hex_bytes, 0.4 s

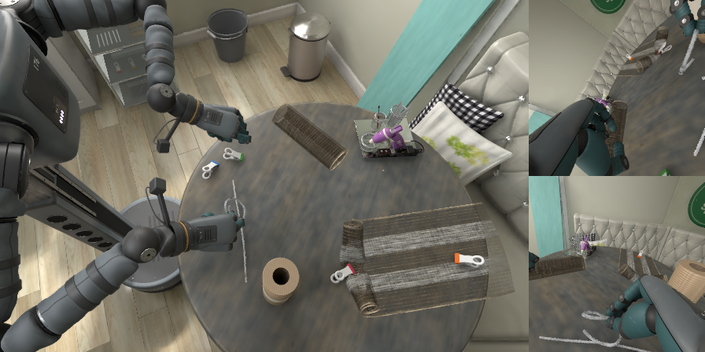R -80 666 234, 16 86 49, 99 -15 -6, 0, tips 15 36 126, 24 48 125, 7 51 126, -10 43 56, -22 41 51. L -73 669 448, 31 93 20, -92 24 29, 9, tips 17 -30 106, 18 -64 108, 6 -44 74, -10 -41 66, -21 -39 59. Camera 1595, 0 89 46, 100 0 0

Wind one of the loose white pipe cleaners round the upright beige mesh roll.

69274773F5474494AFFFF8008008008008008008008008008008008008008008008D18769406F588F5F4E77800800800800800800800800800800800800800800800
